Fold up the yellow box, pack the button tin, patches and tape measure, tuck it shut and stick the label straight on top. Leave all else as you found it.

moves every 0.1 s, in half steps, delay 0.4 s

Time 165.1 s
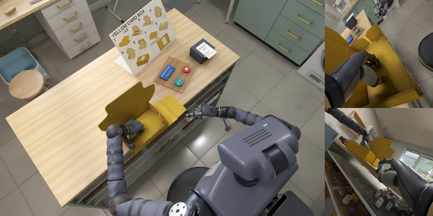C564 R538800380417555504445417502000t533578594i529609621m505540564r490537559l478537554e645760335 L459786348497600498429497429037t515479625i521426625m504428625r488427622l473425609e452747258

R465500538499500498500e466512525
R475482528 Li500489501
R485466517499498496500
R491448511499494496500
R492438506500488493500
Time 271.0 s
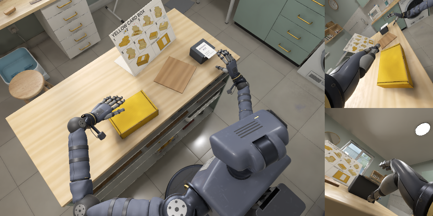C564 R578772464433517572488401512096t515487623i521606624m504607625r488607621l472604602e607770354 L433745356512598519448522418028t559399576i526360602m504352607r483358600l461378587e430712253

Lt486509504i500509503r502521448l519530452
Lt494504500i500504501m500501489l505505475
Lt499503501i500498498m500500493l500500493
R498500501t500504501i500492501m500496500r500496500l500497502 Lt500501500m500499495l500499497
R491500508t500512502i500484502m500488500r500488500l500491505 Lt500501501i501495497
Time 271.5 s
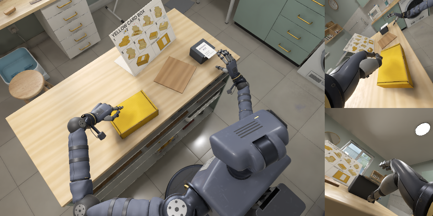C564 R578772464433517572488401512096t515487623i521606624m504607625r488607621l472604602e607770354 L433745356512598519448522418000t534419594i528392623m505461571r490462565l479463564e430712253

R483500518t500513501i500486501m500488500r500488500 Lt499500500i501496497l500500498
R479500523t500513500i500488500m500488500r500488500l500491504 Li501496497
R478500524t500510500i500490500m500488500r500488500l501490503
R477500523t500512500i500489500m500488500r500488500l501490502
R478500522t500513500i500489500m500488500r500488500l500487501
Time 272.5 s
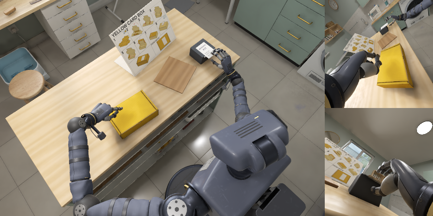C564 R570772473433517572488401512044t515516625i521573626m504577626r488577622l473578610e601767363 L433745356512598519448522418000t532422595i528394624m505460564r490462559l478463555e430712253

Rt500505500i500493500m500494500r500495500l500494500
Rt500505500i500493500m500494500r500495500l500494500
Rt500505500i500493500m500494500r500495500l500494500
Rt500506500i500493500m500494500r500495500l500494500
Rt500506499i500493499m500494499r500495500l500494500
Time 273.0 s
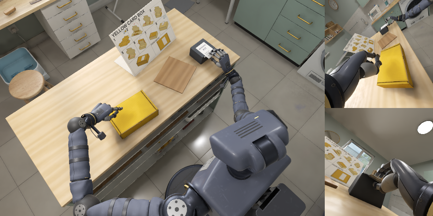C564 R568772474433517572488401512018t515529625i521562626m504563626r488564622l472565610e600766365 L433745356512598519448522418000t532422595i528394624m505460564r490462559l478463555e430712253

Rt500506500m500494500r500495500l500494500
Rt500505500i500497499m500495500r500495500
Rt500504500m500499500r500495500
Rt500503499i500496499m500498499r500493500l501495500
Rt500507497i500493498m501497498
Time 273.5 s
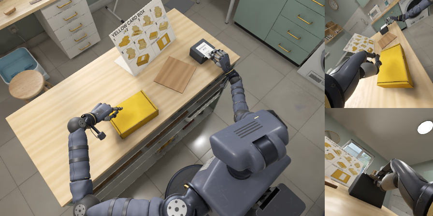C564 R568772474433517572488401512001t515538624i521553626m504554626r488556622l472555610e600766365 L433745356512598519448522418000t532422595i528394624m505460564r490462559l478463555e430712253

Rt501512495i499491496m501495497r500497498
Rt501514494i499491496r501496498
Rt501514495
R500502500m500496499r501497498
R500500500r500496498
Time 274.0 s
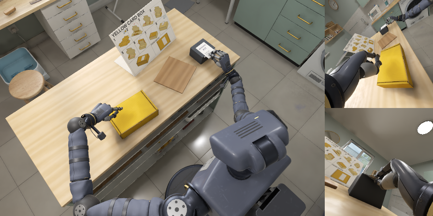C564 R568772474433517572488401512000t515540624i521551626m504552625r487551623l473549610e600766365 L433745356512597519448522418000t532422595i528394624m505460564r490462559l478463555e430712253

R503496498r500497498
R504490495
R506484494
R509480492e514506486
R509476492
R507476493t501511496i499492497r501500500
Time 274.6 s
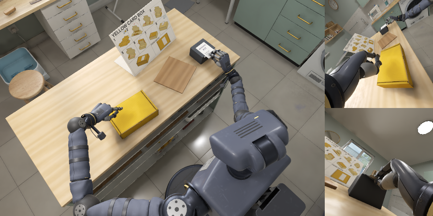C564 R568771474433517572488401512000t515540624i521551625m504551626r487550622l473549610e600766364 L433745356512598519448522418000t532422595i528394624m505460564r490462559l478463555e430712253

R507476493t501508497i499493498m500498499
R509474492496500498500r500501500
R513464487490500492500
R518452481487500487500t502509497
R521448477482500483500
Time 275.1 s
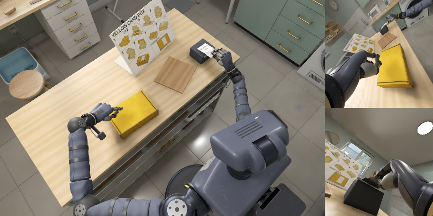C564 R570765472433517572488402513000t515541624i521552626m504551625r488549621l473549610e603768360 L433745356512598519448522418000t532422595i528394624m505460564r490462559l478463555e430712253

R519450478482500483500e597480476
R510470486489500491500e566480487
R502490496e519492497
hold
hold
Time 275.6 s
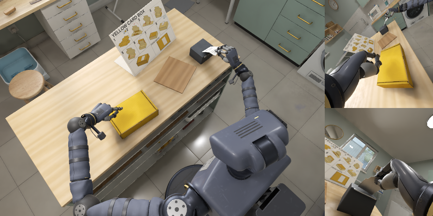C564 R575754467436536568476407526000t515540624i521551626m504551625r488549621l473549610e621767353 L433745356512597519448522418000t532422595i528394624m505460564r490462559l478463555e430712253

R457488471497508495500
R416474443493514493500
R413472438492514496500t502511496i499493497
R425474449495512496500t502512496i499492497
R431476454496510498500t503514495i499491496
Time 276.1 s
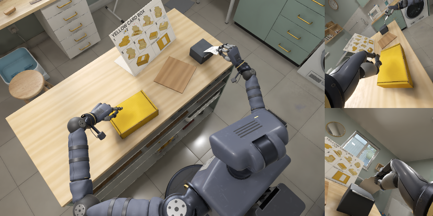C564 R572752465439539568474408530000t515540624i521551626m504551625r488549621l473549610e625766350 L433745356512598518448522418000t532422595i528394624m505460564r490462559l478463555e430712253

R424476450494512499500t503513495e581396590
R413476440492516496500m500497498e529422594
R404476434490518492500e470476575
R399476430489516491500e426522551
R399478430490514492500e400550530
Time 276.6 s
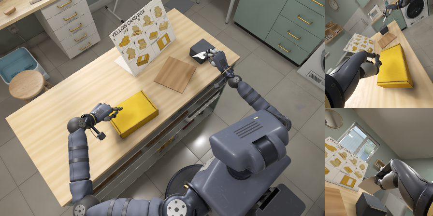C564 R550744449448545573475411538000t515541624i521551626m504551626r488550621l473549610e645750358 L433745356512598519448522418000t532422595i528394624m505460564r490462559l478463555e430712253

R400482429494512494500e381562512
R399488428496508498500
R400494425
R403504423502498499500
R405514421503494501500t502509497i499492497m500498499
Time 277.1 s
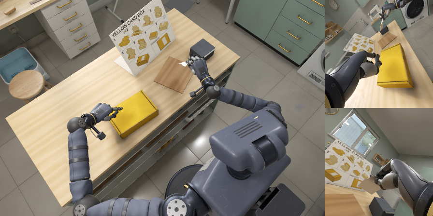C564 R523739431463554575476416549000t515541624i521551626m504551625r488550621l473549610e624756370 L433745356512598519448522418000t532422595i528394624m505460564r490462559l478463555e430712253

R408520422505492504500t502508497r500501500
R409522421508490504500
R409524421508488504500
R409524421505488504500i499493497
R409524421505488504500
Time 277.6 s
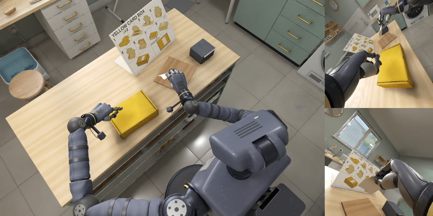C564 R496741409461553576476415547000t515541624i521551626m504552625r488550621l473549610e596767363 L433745356512598519448522418000t532422595i528394624m505460564r490462559l478463555e430712253

R409524421508488504500
R410528423508488504500
R413532423505488504500 L501500502
R441536440500492500500t503509497i500492497 L503508529
R478542464495496496500t503511497i499491497 L506520570
